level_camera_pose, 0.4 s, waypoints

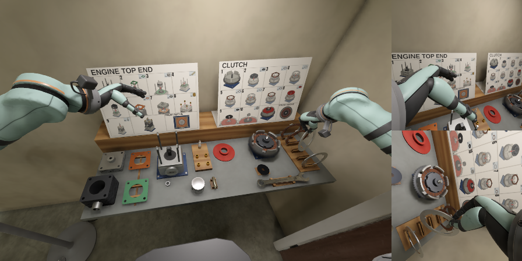R 447 415 412, 48 88 0, -39 21 90, 0, tips 13 36 104, 14 46 105, 5 37 54. L -153 252 356, 76 63 17, 18 4 -98, 81, tips 13 10 103, 18 -89 104, 3 -89 105. Base. Camera 1447, 1 71 70, 100 -1 0
R612604353548588500461521590000t500500500i500500500m500500500 L462563339576563517518504402081t500500500i500500500m500500500 B500500500

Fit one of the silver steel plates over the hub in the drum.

R602601354562579503439546564000t501509496i501490496 L462563339576562517518504402081
